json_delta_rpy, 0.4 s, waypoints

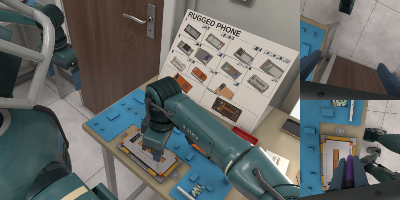R 325 -165 946, 1 0 -100, -94 -34 -1, 14. L 305 231 982, 0 1 -100, -18 98 1, 110. Base. Camera 15 -400 1495, 55 49 -68, 68 -73 3

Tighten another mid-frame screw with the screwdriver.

{"right": {"position": {"x": -0.7, "y": -0.3, "z": 9.1}, "rotation": {"roll": -0.1, "pitch": 0.3, "yaw": 24.0}, "grip": 0.00}, "left": {"position": {"x": 0.3, "y": 0.0, "z": 0.1}}, "base": {"forward": 0.0, "left": 0.1, "turn_left": 0.0}}
